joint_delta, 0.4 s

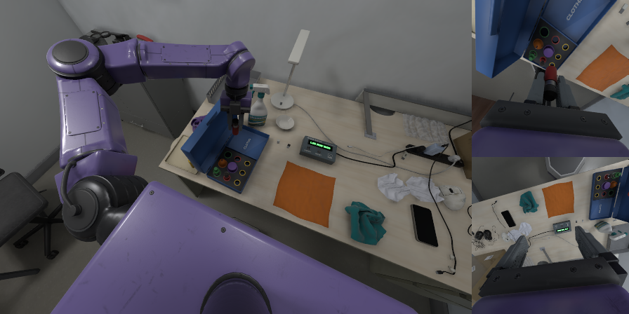R joints 156 42 61 80 66 156 149, 428 -265 628, 0 0 -100, 0 100 0, 94. L joints 113 50 69 108 82 104 40, 442 183 296, -20 -6 -98, 34 -94 -1, 26. Torso joints 801. Base. Head 25 62. Camera 109 26 748, 43 20 -88, 42 -91 0

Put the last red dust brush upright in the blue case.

R500501500500500500500500 L379464468472468361525496 B500500500
